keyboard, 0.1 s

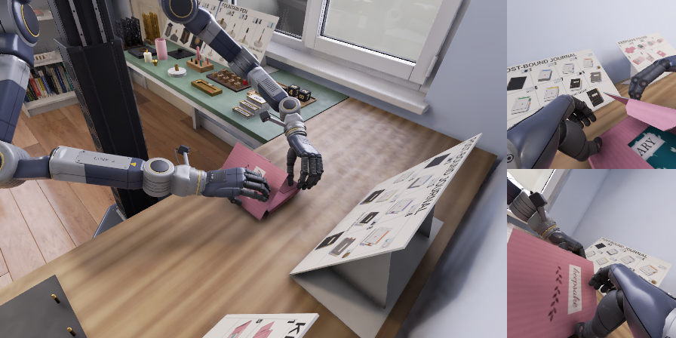R 25 522 520, 62 77 15, 78 -63 -2, 68, tips 14 0 124, 21 83 125, 4 83 126, -12 83 121, -28 85 109. L 144 526 574, -14 79 -60, -45 49 75, 29, tips 15 -26 123, 21 -70 125, 4 -70 125, -12 -71 122, -28 -73 109. Base. Camera 1324, 3 64 77, 100 -5 0

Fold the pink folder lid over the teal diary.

R> d3 w1 k1 q1 j1 x14 thumb 1 2 1 L> z24
